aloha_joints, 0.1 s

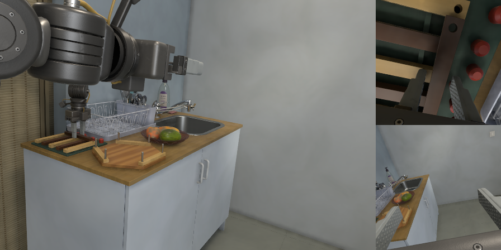R joints 97 70 -106 111 4 18 -93, 589 -252 1287, 52 85 -9, 85 -52 0, 110. L joints 67 93 -108 101 -49 -6 60, 247 631 891, 0 0 -100, 58 82 0, 36. Torso joints 858. Base. Camera 568 -764 1311, 13 96 -24, 99 -11 9
[1.165, 1.630, -1.889, 1.762, -0.852, -0.102, 1.046, 0.32, 1.694, 1.218, -1.857, 1.936, 0.078, 0.307, -1.616, 1.00, 0.858, 0.000, 0.000, 0.000]

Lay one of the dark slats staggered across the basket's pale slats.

[1.165, 1.630, -1.889, 1.762, -0.852, -0.102, 1.046, 0.00, 1.694, 1.218, -1.857, 1.936, 0.078, 0.307, -1.616, 1.00, 0.858, 0.000, 0.000, 0.000]
